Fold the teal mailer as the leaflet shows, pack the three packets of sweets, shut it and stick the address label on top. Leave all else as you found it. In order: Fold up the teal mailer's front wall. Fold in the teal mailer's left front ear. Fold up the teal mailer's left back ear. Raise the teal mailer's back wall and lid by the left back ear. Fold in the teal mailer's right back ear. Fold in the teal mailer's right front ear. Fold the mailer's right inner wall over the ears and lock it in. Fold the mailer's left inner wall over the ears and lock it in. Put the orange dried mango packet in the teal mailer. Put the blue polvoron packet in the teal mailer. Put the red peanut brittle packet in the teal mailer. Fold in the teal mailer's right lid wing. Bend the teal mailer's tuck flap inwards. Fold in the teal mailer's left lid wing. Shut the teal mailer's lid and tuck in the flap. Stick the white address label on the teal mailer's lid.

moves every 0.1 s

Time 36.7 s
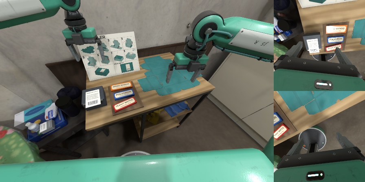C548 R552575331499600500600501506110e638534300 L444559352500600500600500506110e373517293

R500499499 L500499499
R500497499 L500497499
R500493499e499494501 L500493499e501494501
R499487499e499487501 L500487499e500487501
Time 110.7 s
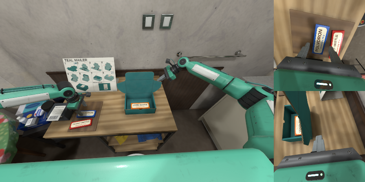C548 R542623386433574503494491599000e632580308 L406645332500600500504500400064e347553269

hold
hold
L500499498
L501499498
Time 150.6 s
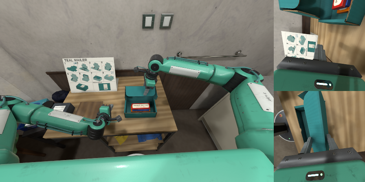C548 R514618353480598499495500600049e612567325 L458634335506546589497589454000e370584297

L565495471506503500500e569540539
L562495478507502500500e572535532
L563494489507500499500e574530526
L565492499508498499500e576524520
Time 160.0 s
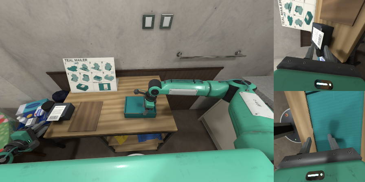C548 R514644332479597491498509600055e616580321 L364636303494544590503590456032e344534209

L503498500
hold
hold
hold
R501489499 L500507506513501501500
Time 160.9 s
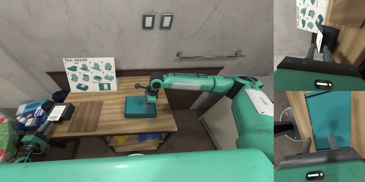C548 R518633336483598493498507600049e618574321 L363642309495510599501600490028e340555220

R535490543504499490460 L502502517
R538495547505500489473 L501499512501500500500
R535496544505500489500e500487502 L500499504500500500472
R522497527504500493500e497489503
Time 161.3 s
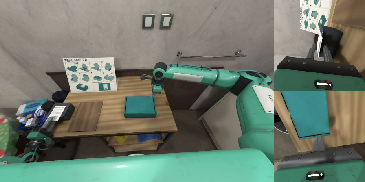C548 R532630355498600498498502600000e618568321 L363643314495505600501600495015e339559222

R507498509
R501499500
hold
R501500499
hold
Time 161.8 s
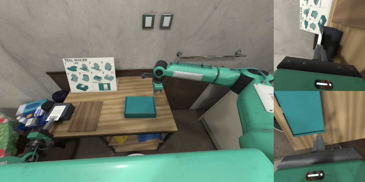C548 R534629358500600500498500600000e618566322 L363643314495505600501600495000e339559223

hold
hold
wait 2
R502500499
hold
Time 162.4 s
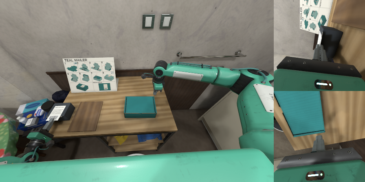C548 R534630358500600500498500600000e618566322 L363643314495505600501600495000e339559223

hold
hold
L501482500
L503465501
L511461504499500500500
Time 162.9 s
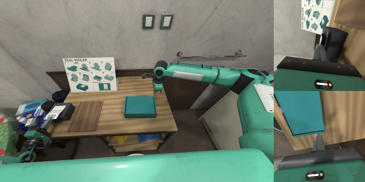C548 R534630358500600500498500600000e619566321 L364636315494506600501600494000e340553219

R502499499 L523468507497500500500
L539479513495501500500
L554488517494501500500
L562492519493501500500
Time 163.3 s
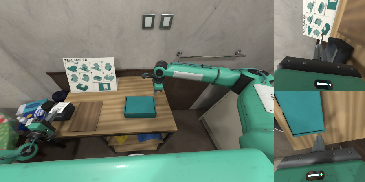C548 R534630358500600500498500600000e618566322 L379627320495513599501599488000e340551218

L564492522492502500500
L558492533492502500500
L551493544492501500500
L557494545493501500500e507550555
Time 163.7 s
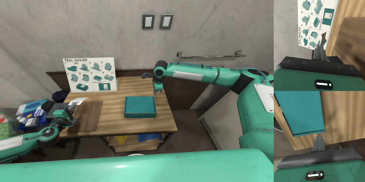C548 R534630358500600500498500600000e618566322 L403624335497524597501597476000e339567232

L567494539494502500500e516551568
L575494527495501500500
L579496515496501500500
L581497502
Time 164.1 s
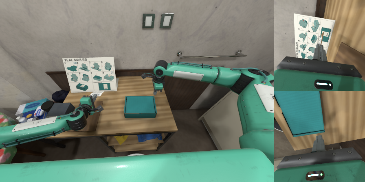C548 R534629358500600500498500600000e618566321 L430622347499532595501595468000e350590261

L578498492e554549563
L573500481502500500500e558546552
L567501474504500500500e560544539
L563502475505500500500e562543531
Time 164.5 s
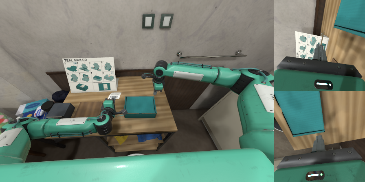C548 R534630357500600500498500600000e618566321 L466622341499530595501595470000e374611284

L561502481505500500500e563537526
L564503488505500500500e567531524
L565502493506500500500e569524520
L566504495507501500500e568529506
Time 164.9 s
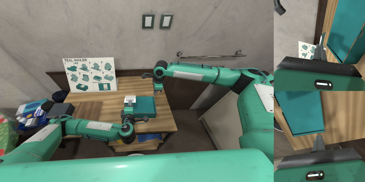C548 R534630358500600500498500600000e618566321 L493624336499523597500597477000e403625295

L562507496507501500500e561535488
L541516496508501500500e537530478
L519522496509501500500
L505517498507501500500
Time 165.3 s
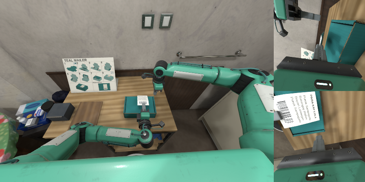C548 R534629358500600500498500600000e617566321 L512630335499511599500599489000e420637289

hold
L499501500
hold
hold
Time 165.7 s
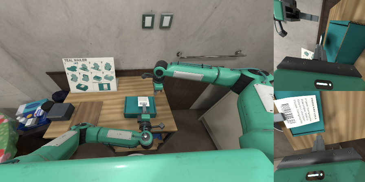C548 R534630358500600500498500600000e618566321 L512632335499509600500600491000e420637289

hold
L497499499
L496500499
hold
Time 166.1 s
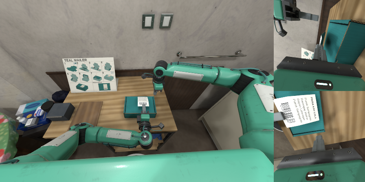C548 R534630358500600500498500600000e618566321 L511632335500509600500600491000e420637288

hold
hold
R479507496 L499507498497499499500
R459515493 L499516496494499499500
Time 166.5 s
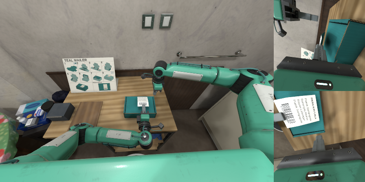C548 R531631357500600500498500600000e615567323 L511633335499510599500599490000e419638288

R451519493 L498519495491499500500
R456518494 L499517495490500500500
R472519495e475510510 L500509496494500500500
R486521496 L500503497498500500500
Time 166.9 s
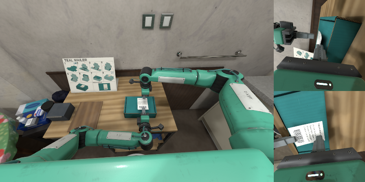C548 R514639355500600500498500600000e601573329 L512640334499522598501598478000e421640284

R496517498
R499512499
R500506499500501500500
hold
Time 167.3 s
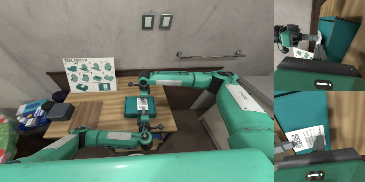C548 R512644355500600500499500600000e599575330 L511640334498522597501598478000e420640285

hold
hold
R500504499 L500499499500500500513
hold
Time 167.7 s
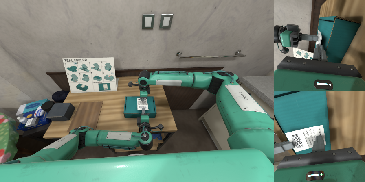C548 R513644355500600500499500600000e599575330 L511640334499522597501597478010e420640285

L500497499
L500496496
L498493481499500500500
R500502499 L493490468497500500500e499514480
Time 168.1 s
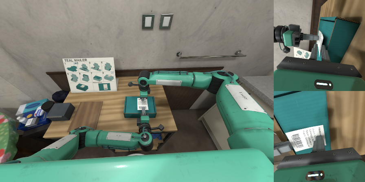C548 R512644355500600500499500600000e599575330 L511639331499523597501597477013e420641284

R500497499 L478488475491500500500e487511478
R500492496 L462487490485500500500e472500487
R500492481 L450485503481500500500e462490497
R500497467 L446484509479500500537e460486501
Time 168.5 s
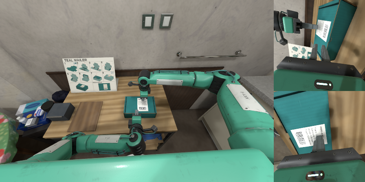C548 R513642351500600500499500600000e601574329 L497633325499542591501591458013e410642277

R500505475 L447481514478500500500e463482504
R500510490 L447479517478499501500e466479507
R500509498 L448480520478499501500e469478509
R500502499 L453481518480500500500
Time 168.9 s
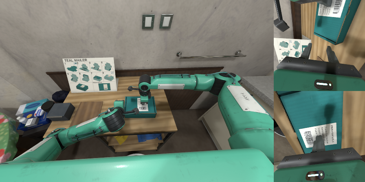C548 R513644345500600500499500600000e602576329 L474625332499569572500572431050e395633280

R500497499 L471487510488500499500
R500491496
R501491481 L500499499
R501496467
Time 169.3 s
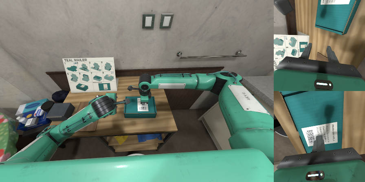C548 R513642342500600500499500600000e603575328 L466622334500577564501564423050e391630280

R500506475
R500512490
R500510498
hold
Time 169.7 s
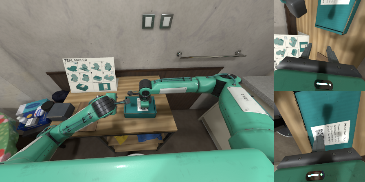C548 R513645336500600500499500600000e603577328 L467622335500576564501564424050e391630280

hold
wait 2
L501500500
L502500500
hold
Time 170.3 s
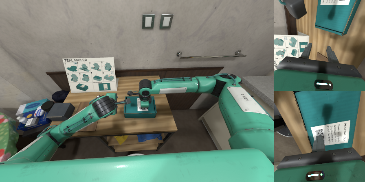C548 R513645336500600500499500600000e603577328 L467622335500576564501564424050e391630281

hold
hold
R504482500e506489500
R511463501500500500540e511477499
R528461503e527476490
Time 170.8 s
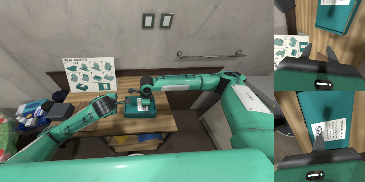C548 R515637336500600500499500600004e606572327 L467622335500577564501564423050e392630280

R545473504e542482479
R554481506
R556482507
R555482507
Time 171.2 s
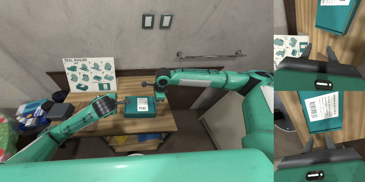C548 R536627339500600500499500600040e625566316 L467622335500576564501564424050e391630281

R551484506
R532490503
R511496500
hold
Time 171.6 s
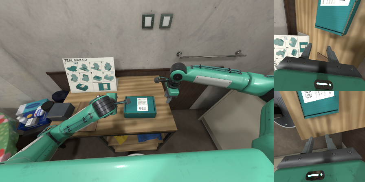C548 R550623341500600500499500600040e635563307 L467622335500576564501564424050e391630281

hold
hold
hold
R499499499
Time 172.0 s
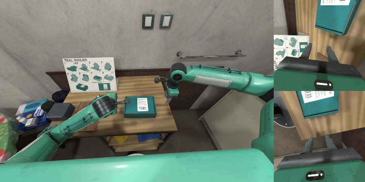C548 R550623341500600500499500600040e636563307 L467622335500577564501564424050e391630281

R498499499
hold
hold
hold
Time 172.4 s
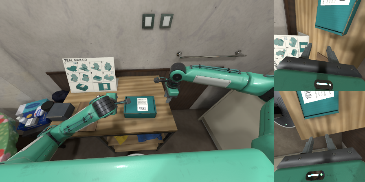C548 R550623341500600500499500600040e635563307 L467622335500577564501564423050e391630281

hold
hold
hold
hold
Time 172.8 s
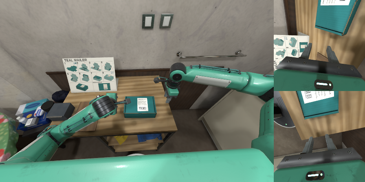C548 R550623341500600500499500600040e635563307 L467622335500577564501564424050e391630281

hold
hold
hold
hold
